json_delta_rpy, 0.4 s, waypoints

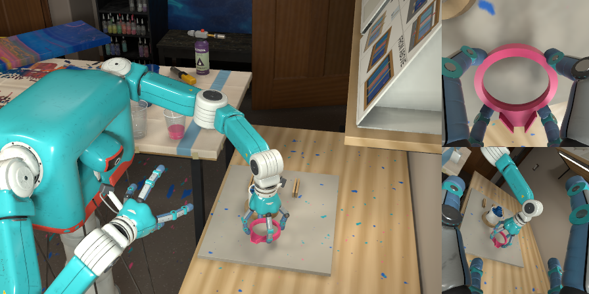R 383 -230 1176, 19 98 -7, 98 -19 -5, 126, tips 0 -73 123, 72 0 123, 0 72 123, -72 0 123. L 561 43 906, 0 0 -100, 90 45 -1, 79, tips 0 48 123, 47 0 123, 0 -45 123, -45 0 123. Base. Camera 809 -1134 1907, -25 81 -52, 96 28 -2

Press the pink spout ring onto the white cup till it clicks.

{"right": {"position": {"x": -0.4, "y": 0.3, "z": 0.1}, "rotation": {"roll": 0.0, "pitch": -0.1, "yaw": 0.0}}, "left": {"position": {"x": -15.8, "y": 56.7, "z": 79.1}, "rotation": {"roll": -0.1, "pitch": 0.0, "yaw": -27.4}, "grip": 0.51, "thumb": {"thumb_x": 0.0, "thumb_y": -33.2, "thumb_z": -8.6}, "index": {"index_x": -47.5, "index_y": 0.0, "index_z": -17.8}, "middle": {"middle_x": 0.0, "middle_y": 46.4, "middle_z": -18.9}, "ring": {"ring_x": 46.5, "ring_y": 0.0, "ring_z": -18.7}}}
